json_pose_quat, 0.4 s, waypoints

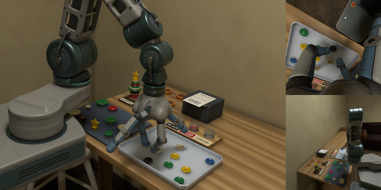R 301 -219 68, 0 0 -100, 26 97 0, 30, tips 0 -24 158, 124 0 138, 0 25 158, -125 0 138. Base. Camera -289 -740 560, 67 63 -40, 71 -70 6
{"arm": {"position": [0.301, -0.219, 0.068], "rotation": [0.001, -0.129, -0.992, 0.001], "gripper": 0.030, "thumb": [0.000, -0.024, 0.158], "index": [0.124, 0.000, 0.138], "middle": [0.000, 0.025, 0.158], "ring": [-0.125, 0.000, 0.138]}, "base": [0.000, 0.000, 0.000]}

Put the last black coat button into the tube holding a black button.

{"arm": {"position": [0.302, -0.220, 0.022]}}
